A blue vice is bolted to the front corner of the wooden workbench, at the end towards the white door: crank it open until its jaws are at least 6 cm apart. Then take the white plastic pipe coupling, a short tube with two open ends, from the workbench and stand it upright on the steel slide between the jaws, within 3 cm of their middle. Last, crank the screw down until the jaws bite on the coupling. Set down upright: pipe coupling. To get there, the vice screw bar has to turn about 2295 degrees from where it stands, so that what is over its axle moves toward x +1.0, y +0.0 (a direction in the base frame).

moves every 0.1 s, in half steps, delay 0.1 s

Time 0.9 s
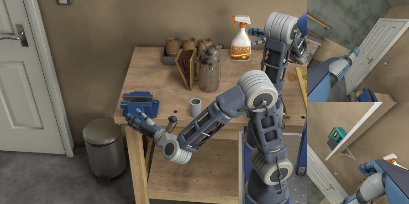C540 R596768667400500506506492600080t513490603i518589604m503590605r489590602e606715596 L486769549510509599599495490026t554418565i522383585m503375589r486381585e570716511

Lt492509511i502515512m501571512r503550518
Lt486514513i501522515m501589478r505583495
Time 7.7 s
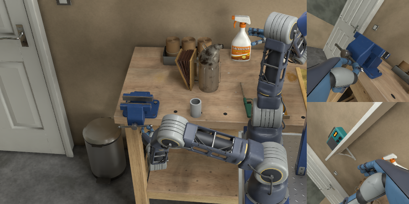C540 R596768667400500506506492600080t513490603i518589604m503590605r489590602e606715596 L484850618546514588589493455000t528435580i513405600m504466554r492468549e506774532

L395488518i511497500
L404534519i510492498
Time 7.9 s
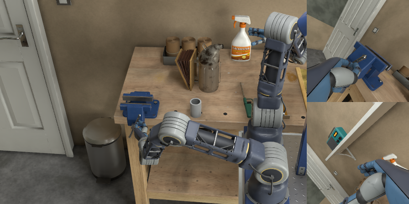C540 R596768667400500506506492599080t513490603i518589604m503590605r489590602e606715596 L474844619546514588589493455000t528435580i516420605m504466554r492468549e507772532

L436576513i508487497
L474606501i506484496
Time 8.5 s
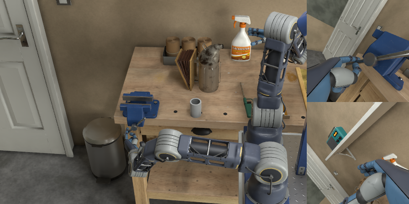C540 R596768668400500506506492600080t513490603i518589604m503590605r489590602e606715596 L466866620546513588589497454000t528435580i535404599m504466554r492468549e502796535

L599454483i494501501e509426484
L574416487i496506504
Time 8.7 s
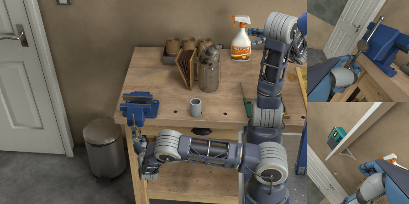C540 R596768668400500506506492600080t513490603i518589604m503590605r489590602e606715596 L477868618545514588589496455000t528434580i530393594m504466554r492468549e502793533

L528392496i499509505
L480386503i503510506
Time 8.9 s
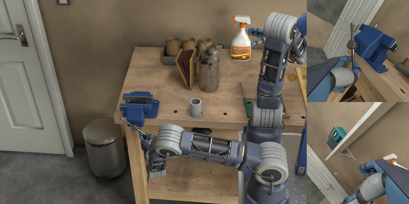C540 R596768668400500506506492600080t513490603i518589604m503590605r489590602e606715596 L485860617545514588589494455000t528434580i520393594m504466554r492468549e503783531

L436408510i507509505
L405440515i510504502
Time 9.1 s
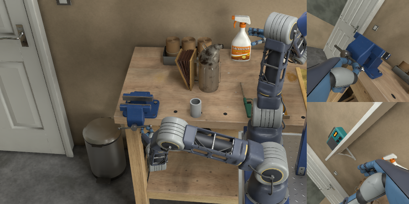C540 R596768667400500506506492600080t513490603i518589604m503590605r489590602e606715596 L483850616546514588589493455000t528435580i514405600m504466554r492468549e506774530

L397490519i510498500
L405528518i510494499
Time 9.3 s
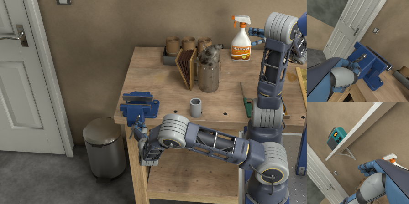C540 R596768667400500506506492599080t513490603i518589604m503590605r489590602e606715596 L474844617546514588589493455000t528434580i516419605m504466554r492468549e506773530

L439532510i507488497
L477518501i505487497
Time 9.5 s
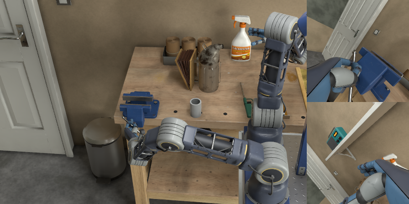C540 R596768667400500506506492600080t513490603i518589604m503590605r489590602e606715596 L464846620546513588589496454000t528435580i524423606m504466554r492468549e504780532

Li502490496
Li498494498
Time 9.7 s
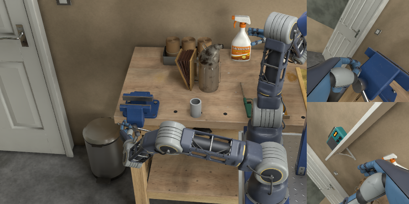C540 R596768668400500506506492600080t513490603i518589604m503590605r489590602e606715596 L461849620546513588589496454000t528434580i527413604m504466554r492468549e504783533

L501506498
L497544498
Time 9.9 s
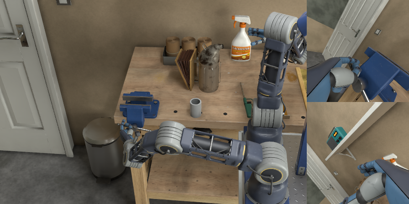C540 R596768668400500506506492600080t513490603i518589604m503590605r489590602e606715596 L461849620546514588589496454000t528434580i528409602m504466554r492468549e504783533

L500586497501500498500i499500500
L531602491
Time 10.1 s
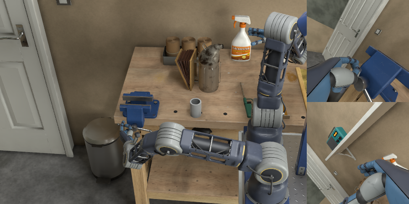C540 R596768667400500506506492600080t513490603i518589604m503590605r489590602e606715596 L460852620546513588589497454000t528434580i529408602m504466554r492468549e503786533

L571588487i493501501
L599544483i492503502
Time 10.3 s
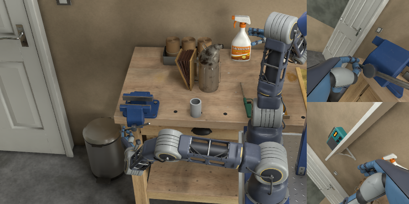C540 R596768668400500506506492600080t513490603i518589604m503590605r489590602e606715596 L462862619546513588589497454000t528434580i531405600m504466554r492468549e502795533

L610502481i492506503e502462484
L598452485
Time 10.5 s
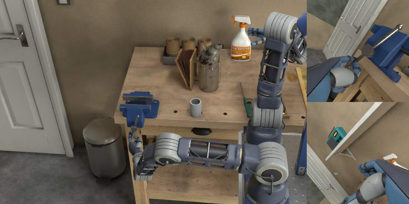C540 R596768668400500506506492600080t513490603i518589604m503590605r489590602e606715596 L472868618546513588589496455000t528434580i527400598m504466554r492468549e501795531

L571416487i497511505
L525394496i500512505
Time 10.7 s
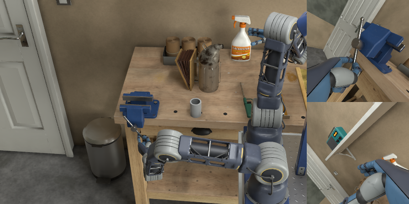C540 R596768668400500506506492600080t513490603i518589604m503590605r489590602e606715596 L482864616545513588589495455000t528434580i520400598m504466554r492468549e502788530

L479390502i505509504
L435412507i507507503
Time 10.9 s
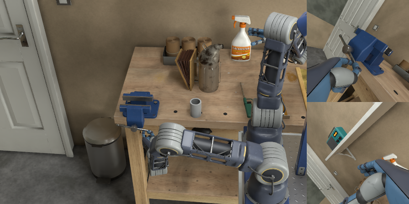C540 R596768668400500506506492600080t513490603i518589604m503590605r489590602e606715596 L485854615546513588589494455000t528434580i515407601m504466554r492468549e504778528

L406446513i509503501
L397496516502500504500i508501500
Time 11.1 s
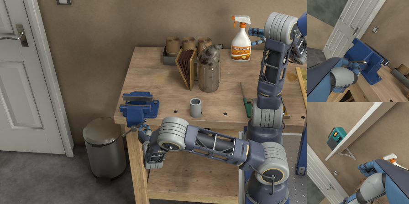C540 R596768667400500506506492599080t513490603i518589604m503590605r489590602e606715596 L479845615546513588589493454000t528434580i515417605m504466554r492468549e506772527

L405540515i508490498
L437582508i506481496
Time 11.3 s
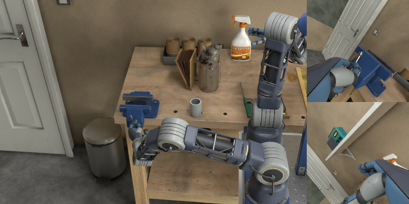C540 R596768667400500506506492599080t513490603i518589604m503590605r489590602e606715596 L468844617546513588589495454000t528435580i520429606m504466554r492468549e505776529

L476606502i504478496
L526606494i503482495
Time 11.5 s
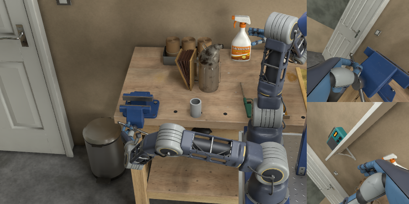C540 R596768667400500506506492600080t513490603i518589604m503590605r489590602e606715596 L461851618546512588589496454000t528435580i526425606m504466554r492468549e503786531

L568588488i497490497
L598546485i495494498
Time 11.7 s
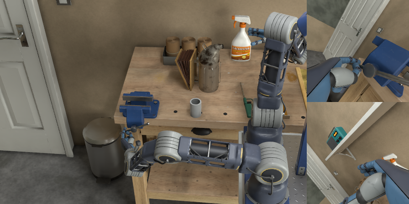C540 R596768668400500506506492600080t513490603i518589604m503590605r489590602e606715596 L462862618546513588589497454000t528435580i531409602m504466554r492468549e501795531

L612504482i493497500
L598454485i493504503
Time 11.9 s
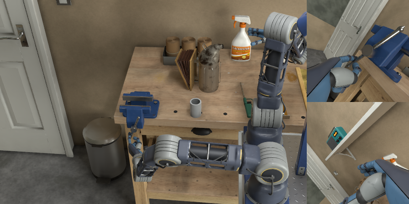C540 R596768668400500506506492600080t513490603i518589604m503590605r489590602e606715596 L471868616545513588589496455000t528435580i531398597m504466554r492468549e501796529

L571416487i496511506e516408485
L527394497i499513507
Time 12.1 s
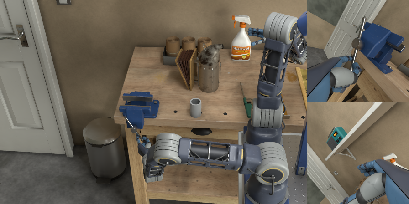C540 R596768668400500506506492600080t513490603i518589604m503590605r489590602e606715596 L481864614545513588589495455000t528435580i523393594m504466554r492468549e501789526

L482388504i506514507
L436410510i509509504
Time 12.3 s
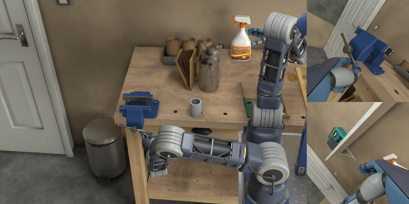C540 R596768668400500506506492600080t513490603i518589604m503590605r489590602e606715596 L485855613545513588589493455000t528435580i514401598m504466554r492468549e504779525

R498500499501498498500 L405444515i511504502
R476500500508492493500 L397494519i511500500
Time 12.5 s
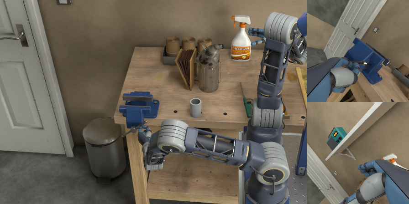C540 R596768667400500506506492599080t513490603i518589604m503590605r489590602e606715596 L479846614545513588589493455000t528435580i514415604m504466554r492468549e506773524

R451502499515484483500 L405538518i511489497
R440506498518480479500 L439578515i508482496
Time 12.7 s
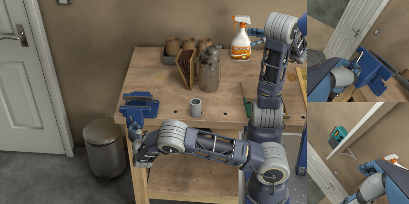C540 R594768667400502503503490599080t513490603i518589604m503590605r489590602e606715596 L468844615545513588589494455000t528435580i520427606m504466554r492468549e505776526

R434510496519480477500 L479604509i506476495
R431514497519480477500 L528606498i502482495
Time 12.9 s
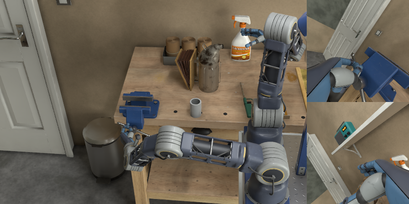C540 R587769667401510496494483598080t513490603i518589604m503590605r489590602e605715595 L460851616545512588589496455000t528435580i528423606m504466554r492468549e502786528

R432516495519478477500 L570588489i497490496
R434524492521478478500 L598546485i494494498
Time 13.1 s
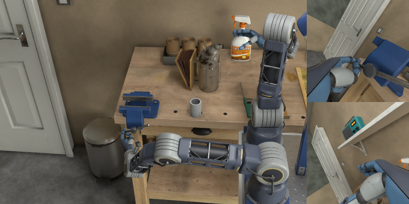C540 R579771666402519490485477596080t513490603i518589604m503590605r489590602e604715595 L462862616545513588589497455000t528435580i533407601m504466554r492468549e501795529

R434530492521478478500 L612504482i492499501
R435536490519478477500 L598454485i492506504e509430481
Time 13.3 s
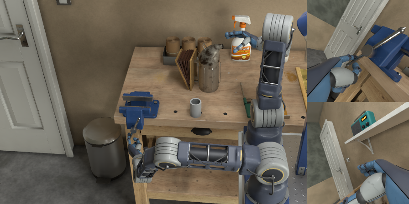C540 R572774666406529483475471592080t513490603i518589604m503590605r489590602e603715596 L471868615545513588589496455000t528435580i533397595m504466554r492468549e501796527

R437542488520478475500 L573416489i496512507
R438550490520480475500 L527394497i500514508
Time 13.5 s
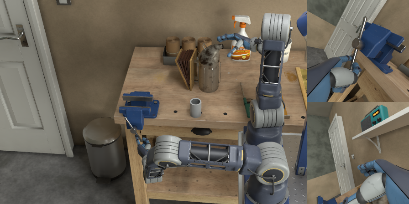C540 R564778664410538478465467588080t513490603i518589604m503590605r489590602e602715598 L481864613545513588589495455000t528435580i523392594m504466554r492468549e501789524

R439556488519480477500 L480388503i507512507
R442562485519478477500 L436410510i510509504
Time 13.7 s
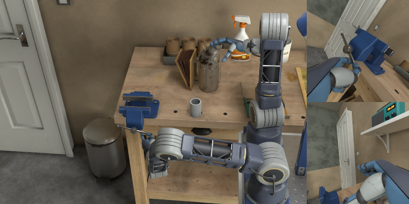C540 R558784663416548475455464582080t513490603i518589604m503590605r489590602e600716600 L484855612545513588589493455000t528435580i515400598m504466554r492468549e503779523

R444568482521478478500 L405444518i512504501
R447576481521478478500 L397494519i511501500
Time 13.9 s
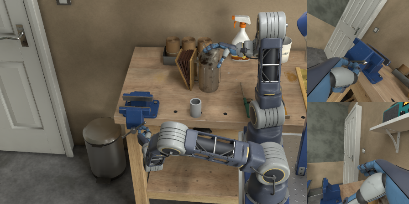C540 R551791662423557472445463575080t513490603i518589604m503590605r489590602e598716604 L478846612545513588589493455000t528435580i515413604m504466554r492468549e505773522

R451580479519480477500 L407538519i510491497
R455582477520480475500 L439580515i508484496
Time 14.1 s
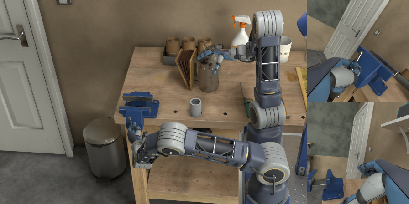C540 R545800660430565470436462567080t513490603i518589604m503590605r489590602e596718608 L467844613545513588589494455000t528435580i521426606m504466554r492468549e504776524

R460584476520478475500 L479604509i507478495
R468582476518480479500 L530606497i501483495
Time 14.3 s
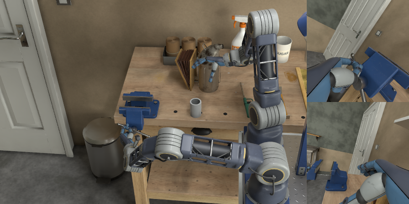C540 R540809657439574471428464559080t513490603i518589604m503590605r489590602e593719613 L460851615545512588589496455000t528435580i528422605m504466554r492468549e502786526

R473576476517482480500 L571586490i496489497
R482562477515484483500e480516530 L599544486i493494499
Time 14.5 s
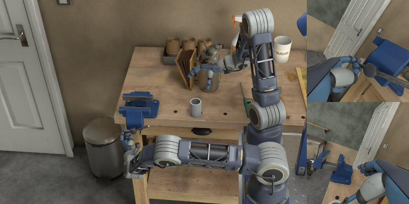C540 R537819655448580471420467551080t513490603i518589604m503590605r489590602e589721618 L462862615545512588589497455000t528435580i534408600m504466554r492468549e501795527

R489546482512488487500 L606510483i491501502
R497524490508494493500 L575496488
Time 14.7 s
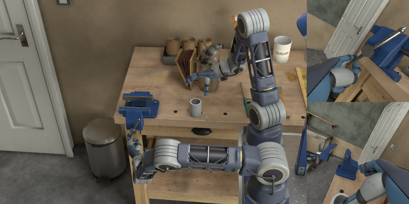C540 R534826652455585473415469543080t513490603i518589604m503590605r489590602e586723621 L471868613545513588589496455000t528435580i533396595m504466554r492468549e500796525

L536496494i496511506
Li496508504
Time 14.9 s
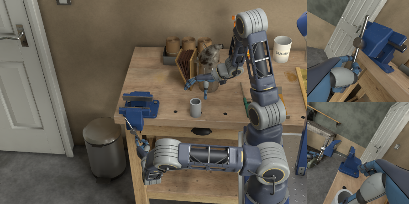C540 R534830651459587474413471540080t513490603i518589604m503590605r489590602e585724623 L479867612545513588589495455000t528435580i527397597m504466554r492468549e500793522

Li497507503
Li499503501
